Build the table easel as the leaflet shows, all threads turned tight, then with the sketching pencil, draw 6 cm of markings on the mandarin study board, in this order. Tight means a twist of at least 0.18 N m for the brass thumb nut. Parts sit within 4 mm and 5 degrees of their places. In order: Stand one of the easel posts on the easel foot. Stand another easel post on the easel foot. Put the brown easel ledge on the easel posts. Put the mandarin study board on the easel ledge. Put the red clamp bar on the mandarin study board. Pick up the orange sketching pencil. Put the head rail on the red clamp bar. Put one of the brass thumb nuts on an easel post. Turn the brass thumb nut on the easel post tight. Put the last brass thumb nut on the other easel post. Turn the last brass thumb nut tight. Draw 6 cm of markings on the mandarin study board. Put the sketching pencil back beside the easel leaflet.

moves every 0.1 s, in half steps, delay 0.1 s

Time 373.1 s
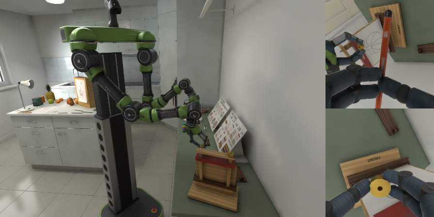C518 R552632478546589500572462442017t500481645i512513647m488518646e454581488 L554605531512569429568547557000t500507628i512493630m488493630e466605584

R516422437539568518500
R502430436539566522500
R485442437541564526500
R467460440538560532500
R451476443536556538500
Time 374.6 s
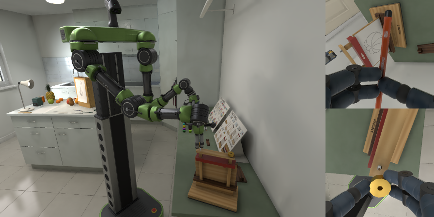C518 R541616454509597521498521402018t500481645i512514647m488518646e459567467 L554605531512569429568547557000t500507628i512493630m488493630e466605584

hold
hold
hold
hold
R496498502500502500500
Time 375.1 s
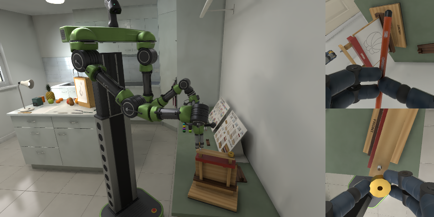C518 R541616454509597521498521402018t500481645i512514647m488518646e459567467 L554605531512569429568547557000t500507628i512493630m488493630e466605584

hold
hold
hold
R502502502
R508504502498500502500
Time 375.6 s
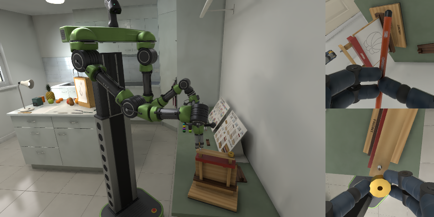C518 R541616454509597521497521402018t500481645i512514647m488518646e459567467 L554605531512569429568547557000t500507628i512493630m488493630e466605584

R514508503
R516512503496500502500
R512514505
R506514504
R502514504
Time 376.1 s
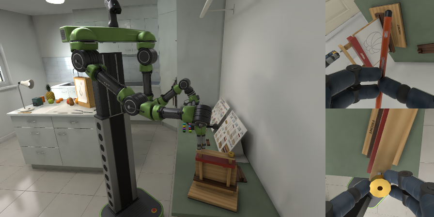C518 R544619455507598519497519402018t500481645i512514647m488518646e462563467 L554605531512569429568547557000t500507628i512493630m488493630e466605584

R498514504
R496510504
R496508504
hold
hold
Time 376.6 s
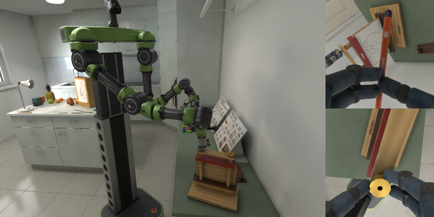C518 R544622455507598519497519402018t500481645i512514647m488518646e463563467 L554605531512569429568547557000t500507628i512493630m488493630e466605584

hold
hold
hold
hold
hold
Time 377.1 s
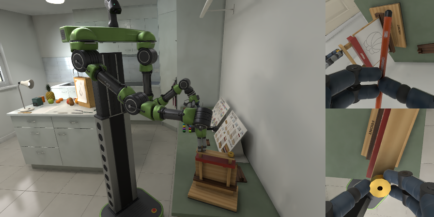C518 R544622455508598519497519402018t500481645i512514647m488518646e463563467 L554605531512569429568547557000t500507628i512493630m488493630e466605584

hold
hold
R494500502502500498500
R494502504502502496500
R494502504502506498500
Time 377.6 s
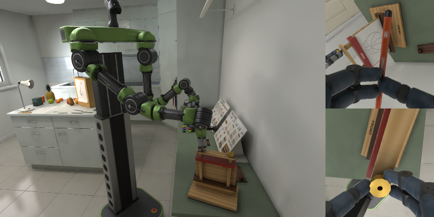C518 R544622455508598519497519402018t500481645i512514647m488518646e462564467 L554605531512569429568547557000t500507628i512493630m488493630e466605584

R496502504502516500500
R496502502505552510500
R496502502509592519500
R496500502513622525500t500508498i500493498m500493498
R496500502515634527500t500509497i500492497m500493497
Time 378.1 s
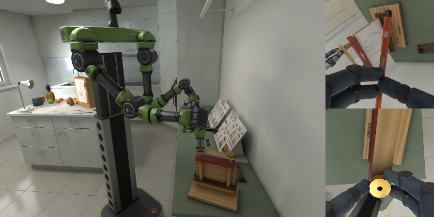C518 R544623455509598519473521406018t500480645i512513647m488518646e458570469 L554605531512569429568547557000t500507628i512493630m488493630e466605584

R498500502515638527500t500510497i500491497m500492497
R498500502513640527500
R498500504513640527500
R500500502511632525500i500492497
R500498502507596514500
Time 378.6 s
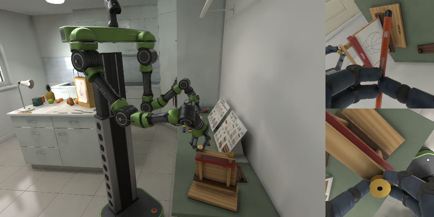C518 R544623455507598520402511482017t500481645i512513647m488517646e445586479 L554605531512569429568547557000t500507628i512493630m488493630e466605584

R500498502504554506500
hold
Rt500507498i500494498m500495498
hold
R498500500
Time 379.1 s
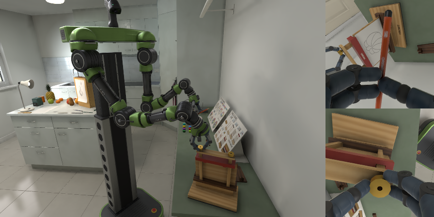C518 R544623455509597520401507514017t500481645i512513647m488517646e444587481 L554605531512569429568547557000t500507628i512493630m488493630e466605584

hold
Rt500505499i500496499m500496499
R498498500500496500500t500501500i500499500m500499500
R498496500500492500500t500499500i500501500m500501500
R496492500498488498500t500498500i500502500m500502500
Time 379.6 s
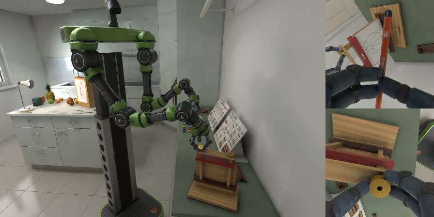C518 R544623455509598520401507514018t500480646i512513647m488518646e444587481 L554605531512569429568547557000t500507628i512493630m488493630e466605584

R496488500496476494500t500497500i500503500m500504500
R496488500495444488500t500496500i500505500m500505500
R494490500491408481500t500496499i500510499
R496494500489384477500t500498500i500508500
R498496500489374473500i500505500
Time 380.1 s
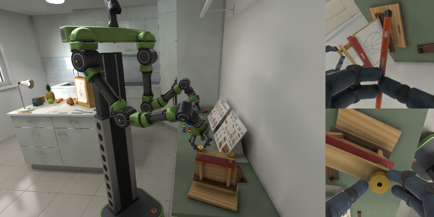C518 R544621455508598520402511485028t500476646i512519647m488523646e445586479 L554605531512569429568547557000t500507628i512493630m488493630e466605584

R498498500492372471500
R498496500492372471500m500500501
R498496502490370471500
R498496502489370473500
R496498504489370473500
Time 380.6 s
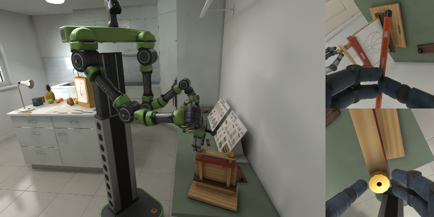C518 R544621455509598519455521413032t500475646i512524647m488524647e454575470 L554605530512569429568547557000t500507628i512493630m488493630e466605584

R496498504491380475500
R496496506495416484500
hold
hold
hold
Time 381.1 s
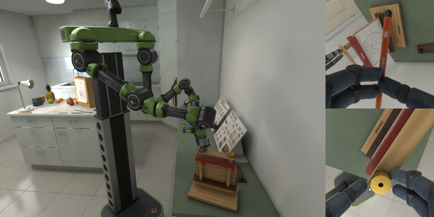C518 R544621456509597520527517405032t500475646i512524647m488524647e467557466 L554606531512569429568547557000t500507628i512493630m488493630e466605584

R494498500
hold
hold
hold
hold
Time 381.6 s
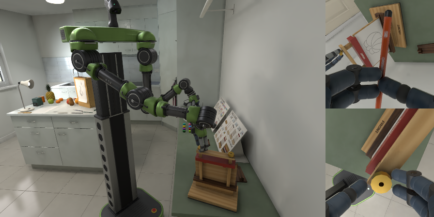C518 R543621455509598520528517406032t500475646i512524647m488524647e467556466 L554605531512569429568547557000t500507628i512493630m488493630e466605584

R498500502t500505500i500495500m500495500
R498502500500502500500i500494500m500494500
R498502500500504500500t500505500
R498500500500506500500t500502499i500498499m500498499
R496498502500510502500t500509497i500493498m500493498
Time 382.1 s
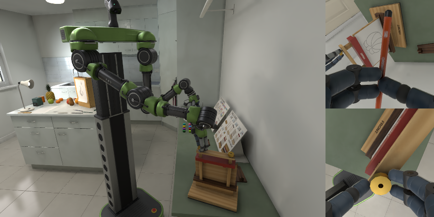C518 R544622455509598520527517405023t500479646i512519647m488519647e467555466 L554605531512569429568547557000t500507628i512493630m488493630e466605584

R496498502502520504500t500518493i500486495m500486495
R496500502505552510500t500526488i500480492m500480492
R498498502507588516500
R496498502511614523500t500523489
R496498502513626525500t500522490m500482493
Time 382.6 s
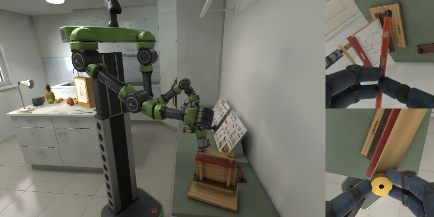C518 R544622455509598519493520402017t500482644i512517646m488517646e460567468 L554605531512569429568547557000t500507628i512493630m488493630e466605584

R496498502515630525500t500521491i500482493
R496498502513630525500
R498498502513630525500t500520491m500483493
R498498502513630523500i500483493
R498498502511630523500
